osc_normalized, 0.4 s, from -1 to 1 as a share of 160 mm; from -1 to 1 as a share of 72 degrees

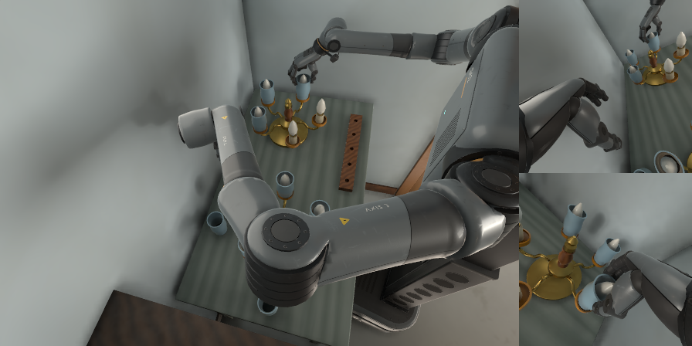R 582 -365 188, -2 2 -100, 92 39 -1, 45, tips 17 14 124, 26 76 125, 6 76 124, -14 42 57. L 630 136 364, 0 0 -100, -62 78 0, 76, tips 16 0 124, 28 -93 125, 6 -93 125, -13 -40 67. Base. Camera 252 499 1018, 30 -42 -86, -89 -46 -8

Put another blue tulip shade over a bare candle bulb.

[0.002, 0.000, -0.031, 0.000, 0.000, 0.000, 0.37, 0.000, 0.000, 0.000, 0.000, 0.000, 0.000, 0.000, 0.000, 0.000, 0.000, 0.000, 0.000, 0.000, 0.000, 0.000, 0.000, 0.000, 0.000, -0.58, 0.000, 0.000, 0.000, 0.000, 0.000, 0.000, 0.000, 0.000, 0.000, 0.000, 0.000, 0.000, 0.000, 0.000, 0.000]
